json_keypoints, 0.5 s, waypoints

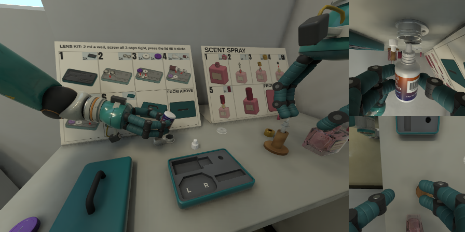R 313 -289 131, -1 0 -100, 100 6 -1, 32, tips 0 -25 145, 12 24 147, -12 24 147. L 464 -63 66, -13 -95 -27, 99 -14 0, 26, tips 0 22 145, 12 -21 146, -12 -21 146. Base. Head -14 26. Camera 194 -23 216, 87 -22 -44, -25 -97 0
{"right": {"points": [314.0, -288.7, 250.6, 287.3, -290.0, 130.8, 339.2, -287.1, 130.5], "thumb": [0.0, -25.1, 145.5], "index": [11.5, 24.0, 146.7], "middle": [-11.5, 24.0, 146.7]}, "left": {"points": [479.9, 51.8, 98.9, 486.6, -65.7, 65.9, 441.4, -59.4, 65.9], "thumb": [0.0, 21.9, 145.1], "index": [11.5, -21.0, 146.4], "middle": [-11.5, -20.8, 146.3]}, "base": [0.0, 0.0, 0.000], "head": [-0.249, 0.450]}

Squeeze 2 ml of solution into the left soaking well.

{"right": {"points": [314.0, -288.7, 250.6, 287.2, -290.0, 130.8, 339.3, -287.1, 130.5], "thumb": [0.0, -25.9, 145.5], "index": [11.5, 24.1, 146.7], "middle": [-11.5, 23.7, 146.5]}, "left": {"points": [479.9, 51.8, 98.9, 479.5, -64.6, 66.0, 448.6, -60.4, 66.0], "thumb": [0.0, 9.2, 140.8], "index": [11.5, -11.8, 143.4], "middle": [-11.5, -10.2, 142.6]}, "head": [-0.249, 0.448]}
